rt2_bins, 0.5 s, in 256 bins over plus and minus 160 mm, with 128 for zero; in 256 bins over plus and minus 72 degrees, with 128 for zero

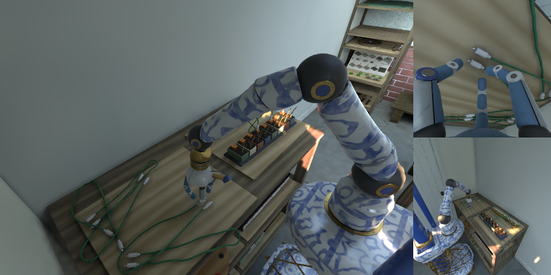R 460 278 893, 0 10 -99, 3 99 10, 38, tips 0 -47 147, 14 8 147, -15 8 147. Base. Camera 99 584 1537, 55 -55 -63, -72 -69 -3

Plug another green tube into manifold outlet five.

0 129 135 123 124 128 125 190 128 128 128 128 128 128 128 128 128 128 128 128
